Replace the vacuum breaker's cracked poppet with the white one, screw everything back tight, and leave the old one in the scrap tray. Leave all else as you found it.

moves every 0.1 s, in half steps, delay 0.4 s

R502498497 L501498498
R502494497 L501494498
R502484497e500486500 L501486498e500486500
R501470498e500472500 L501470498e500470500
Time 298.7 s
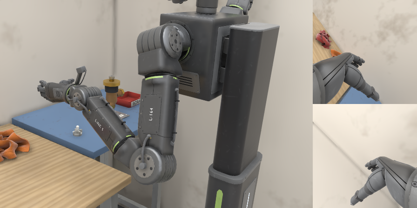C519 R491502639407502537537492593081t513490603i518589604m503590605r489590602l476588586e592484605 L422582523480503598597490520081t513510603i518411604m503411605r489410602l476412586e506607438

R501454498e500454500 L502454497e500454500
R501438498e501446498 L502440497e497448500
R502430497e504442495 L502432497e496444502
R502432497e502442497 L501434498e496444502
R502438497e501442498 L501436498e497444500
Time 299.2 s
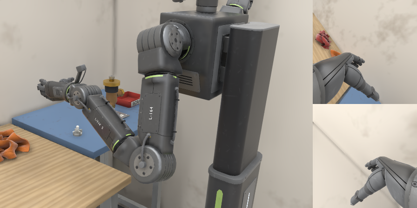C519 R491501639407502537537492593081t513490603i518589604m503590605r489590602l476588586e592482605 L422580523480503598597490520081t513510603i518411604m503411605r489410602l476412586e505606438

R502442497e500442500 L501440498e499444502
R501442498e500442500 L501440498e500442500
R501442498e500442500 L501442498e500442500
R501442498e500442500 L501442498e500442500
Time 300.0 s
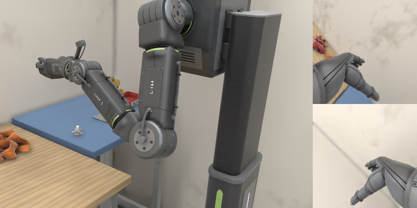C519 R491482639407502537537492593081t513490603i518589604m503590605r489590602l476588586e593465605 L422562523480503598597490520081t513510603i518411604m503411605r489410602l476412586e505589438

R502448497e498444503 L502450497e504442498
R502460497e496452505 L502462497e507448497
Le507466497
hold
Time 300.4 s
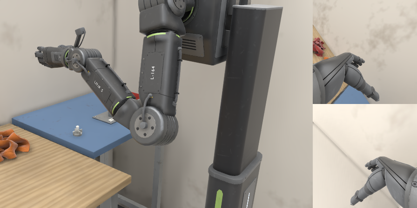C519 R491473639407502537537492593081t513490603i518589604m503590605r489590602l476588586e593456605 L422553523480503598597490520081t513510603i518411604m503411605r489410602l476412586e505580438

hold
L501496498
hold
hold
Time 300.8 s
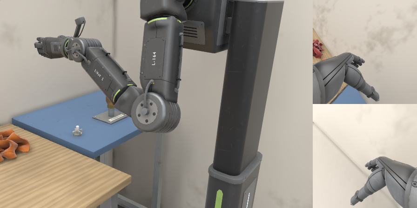C519 R491467639407502537537492593081t513490603i518589604m503590605r489590602l476588586e592448605 L422546523480503598597490520081t513510603i518411604m503411605r489410602l476412586e506572438

hold
B500500501
B500500508
B500500520
R501498498 B500500534
B500500547
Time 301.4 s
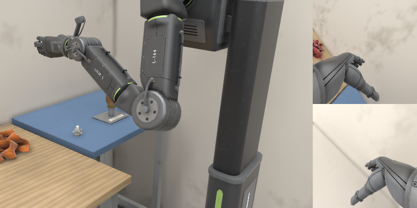C519 R491466639407502537537492593081t513490603i518589604m503590605r489590602l476588586e592447605 L422546523480503598597490520081t513510603i518411604m503411605r489410602l476412586e506571438

B500500558
B500500566
B500500572
B500500576
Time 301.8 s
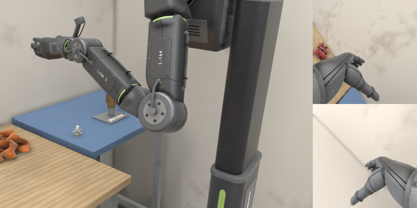C519 R482466635405502530530492595081t513490603i518589604m503590605r489590602l476588586e587447607 L421546514473503596596490527081t513510603i518411604m503411605r489410602l476412586e509571436

B500500578
B500500576
B500500571
L503498500 B500500563
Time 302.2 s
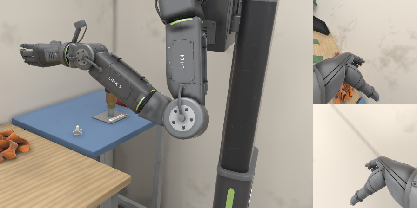C519 R457466619401502511511492599081t513490603i518589604m503590605r489590602l476588586e567447613 L422546488455503589589490545081t513510603i518411604m503411605r489410602l476412586e523571429

B500500554
B500500543
B500500531
B500500517
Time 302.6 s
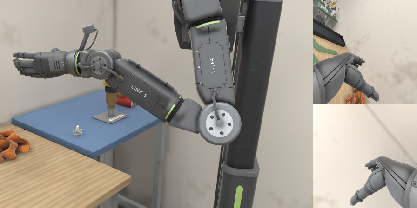C519 R434466596401502490489492599081t513490603i518589604m503590605r489590602l476588586e543447614 L429546461437503577577490563081t513510603i518411604m503411605r489410602l476412586e540571425

hold
hold
hold
hold
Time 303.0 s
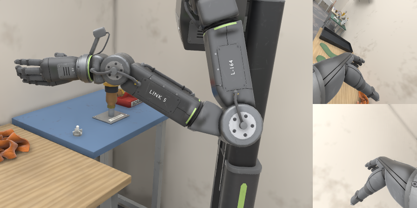C519 R425466582402502478478492597081t513490603i518589604m503590605r489590602l476588586e528447612 L435546447428503569569490572081t513510603i518411604m503411605r489410602l476412586e551571425

hold
hold
R502506504494500498500
R502518511487500498500
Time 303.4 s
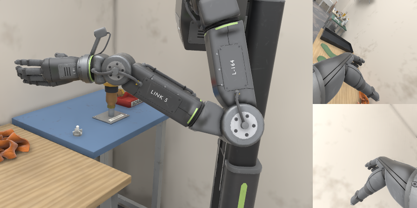C519 R425466582403502478478492597081t513490603i518589604m503590605r489590602l476588586e527447612 L435546447428503569569490572081t513510603i518411604m503411605r489410602l476412586e551571425

R498538523472500495500
R497562535457500491500
R496592544439502486500
R496622546424502482500e490586562
R497652542410504477500e488604565
R501674533400506475500e488620565
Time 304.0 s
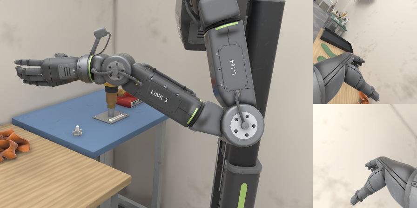C519 R424469583403502478478498597081t513490603i518589604m503590605r489590602l476588586e527449613 L435546447428503569569490572081t513510603i518411604m503411605r489410602l476412586e551571425

R507688517396508470500
R516694502396510467500
R524696483399512466500e497640542
R532692469400512465500e502634528
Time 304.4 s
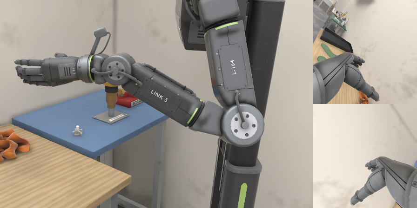C519 R423485590403502478480534592081t513490603i518589604m503590605r489590602l476588586e526461623 L435546447428503569569490572081t513510603i518411604m503411605r489410602l476412586e551571425

R540688455402514461500e504616518
R548682441403516460500e503596510
R556676429404518458500 Le500500500
R563670422406522457500
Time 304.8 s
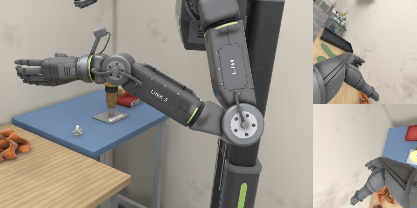C519 R424515593402506480493580560081t513490603i518589604m503590605r489590602l476588586e524483632 L435546447428503569569490572081t513510603i518411604m503411605r489410602l476412586e551571425

R572662417407524455500
R582656411406528452500
R589648404407530448500
R594642400407534445500
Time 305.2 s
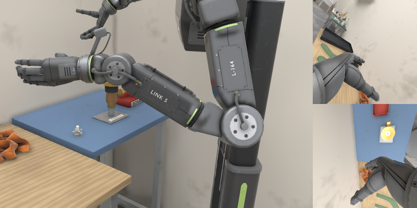C519 R430544585403517483515598511081t513490603i518589604m503590605r489590602l476588586e525500634 L435546447428503569569490572081t513510603i518411604m503411605r489410602l476412586e551572425

R600634395406538442500
R605628396407544438500
R611624397406550432500
R613624401405556429500
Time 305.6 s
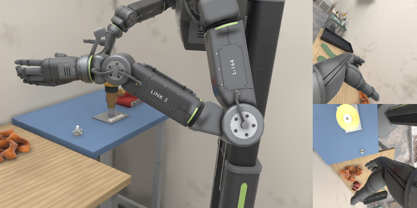C519 R442570572407532484536584460081t513490603i518589604m503590605r489590602l476588586e526514633 L435546447428503569569490572081t513510603i518411604m503411605r489410602l476412586e551571425

R614624410409562425500
R614626420413568422500
R614632434421572418500
R615638450426576417500
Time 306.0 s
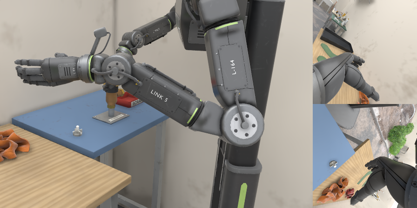C519 R457591556417553482542539418081t513490603i518589604m503590605r489590602l476588586e533531629 L435546447428503569569490572081t513510603i518411604m503411605r489410602l476412586e551571425

R615646470435580416500
R614652489444582417500
R610658508454582420500
R608660524463580424500
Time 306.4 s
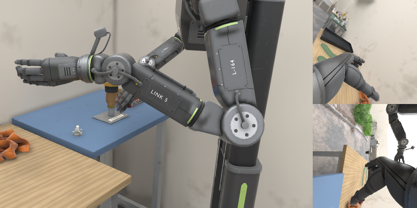C519 R475612543437574477514482403081t513490603i518589604m503590605r489590602l476588586e545546619 L435546447428503569569490572081t513510603i518411604m503411605r489410602l476412586e551571425

R604660540471578427500e545538390
R602660554476578431500e520538401
R597658567482578433500e496542413
R590656577488580435500
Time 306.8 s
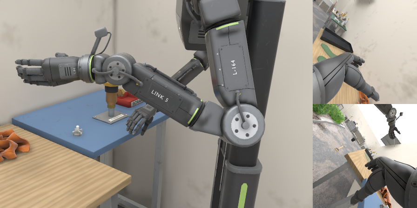C519 R493636540463588472461457418081t513490603i518589604m503590605r489590602l476588586e565558599 L435546447428503569569490572081t513510603i518411604m503411605r489410602l476412586e551571425

R577648585493580438500
R562634584495580442500
R543610573495572449500
R527588559496564458500
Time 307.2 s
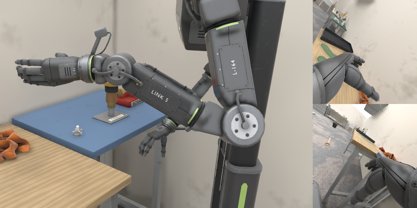C519 R509661547485594469418471450081t513490603i518589604m503590605r489590602l476588586e570564583 L435546447428503569569490572081t513510603i518411604m503411605r489410602l476412586e551571425

R512560541498548469500
R505538528498534479500
R499520514499520487500
R500510507
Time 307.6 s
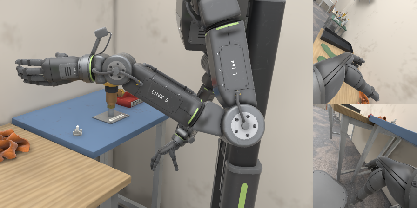C519 R521683560501594467400498491081t513490603i518589604m503590605r489590602l476588586e560572573 L435546447428503569569490572081t513510603i518411604m503411605r489410602l476412586e551571425

hold
hold
hold
hold
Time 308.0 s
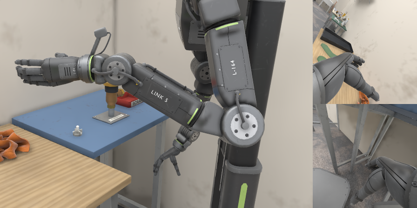C519 R523690565507593464402512513081t513490603i518589604m503590605r489590602l476588586e551575571 L435546447428503569569490572081t513510603i518411604m503411605r489410602l476412586e551571425

B500499497
B500497490
B500495479
B500492467
B500489455
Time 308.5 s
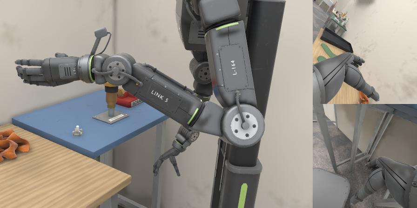C519 R523691565507593464402513514081t513490603i518589604m503590605r489590602l476588586e550576571 L435546447428503569569490572081t513510603i518411604m503411605r489410602l476412586e551571425

B500487446
B499485438
B499483431
B499481425
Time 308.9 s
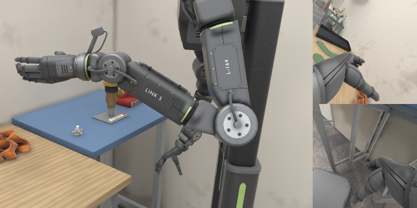C519 R526691568505593464403513520081t513490603i518589604m503590605r489590602l476588586e554576572 L432546455432503573573490568081t513510603i518411604m503411605r489410602l476412586e547571427

B499481421
B499481419
B499480419
B499480421
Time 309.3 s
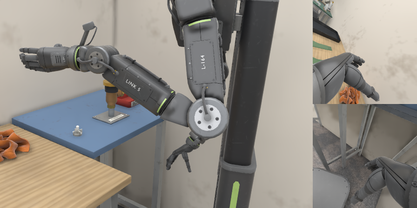C519 R538691578499593463408513537081t513490603i518589604m503590605r489590602l476588586e566576577 L425546483446503584583490554081t513510603i518411604m503411605r489410602l476412586e533571435

B499481424
B499483429
B500484435
B500486443
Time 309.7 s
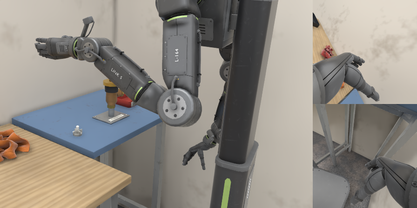C519 R556691587490593464419513557081t513490603i518589604m503590605r489590602l476588586e583576579 L424546521467503594594490533081t513510603i518411604m503411605r489410602l476412586e518571449

B500488452
B499491462
B500494473
B500497485
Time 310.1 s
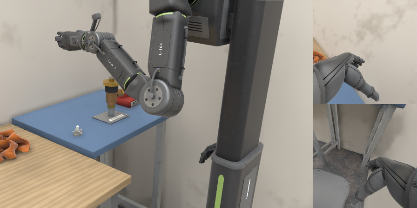C519 R574691591483593467433513573081t513490603i518589604m503590605r489590602l476588586e599576578 L431546555488503599599490513081t513510603i518411604m503411605r489410602l476412586e508571464

B504499495
B514503500
B528506500
B536508500
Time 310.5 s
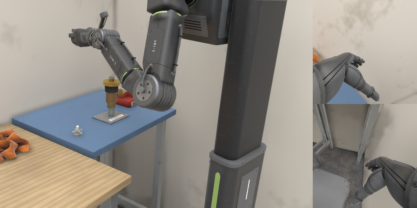C519 R584691592479593469442513580081t513490603i518589604m503590605r489590602l476588586e607576576 L438546572499503600599490501081t513510603i518411604m503411605r489410602l476412586e503571473

B533507500
B520504500
hold
hold
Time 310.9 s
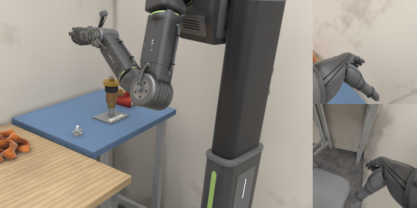C519 R581691594478593470443513581081t513490603i518589604m503590605r489590602l476588586e603576579 L436545575500502600600490500081t513510603i518411604m503411605r489410602l476412586e498571477

hold
hold
hold
hold
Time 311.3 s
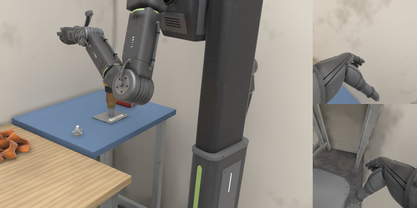C519 R571691601480593469443514581081t513490603i518589604m503590605r489590602l476588586e595576584 L424547584500503600599489500081t513510603i518411604m503411605r489410602l476412586e490571483

hold
R501500498
hold
hold
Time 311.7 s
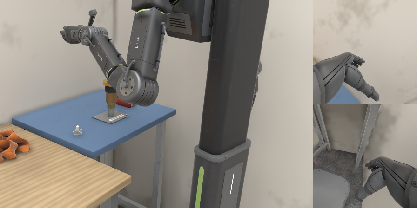C519 R573691600479593470443513581081t513490603i518589604m503590605r489590602l476588586e596576584 L427546582500503600599490500081t513510603i518411604m503411605r489410602l476412586e491571483

hold
hold
hold
hold
